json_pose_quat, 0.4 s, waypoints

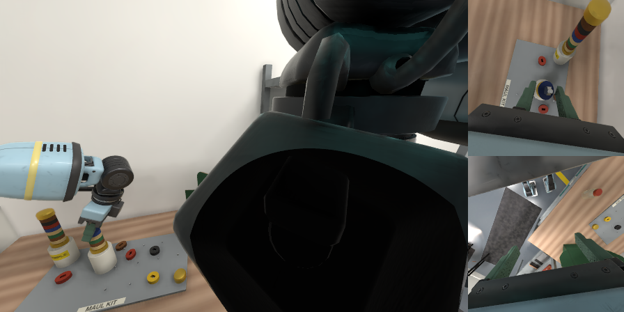R 299 13 373, 0 0 -100, 0 100 0, 110. L 380 552 158, -27 42 -87, 84 55 1, 39. Base. Camera 196 34 523, 88 34 -34, 36 -93 0
{"right": {"position": [0.299, 0.013, 0.373], "rotation": [0.001, 0.000, 1.000, 0.000], "gripper": 0.110}, "left": {"position": [0.380, 0.552, 0.158], "rotation": [0.225, -0.459, -0.850, -0.127], "gripper": 0.039}, "base": [0.000, 0.000, 0.000]}

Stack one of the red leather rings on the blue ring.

{"left": {"position": [0.393, 0.542, 0.157], "rotation": [0.220, -0.377, -0.895, -0.097], "gripper": 0.044}}
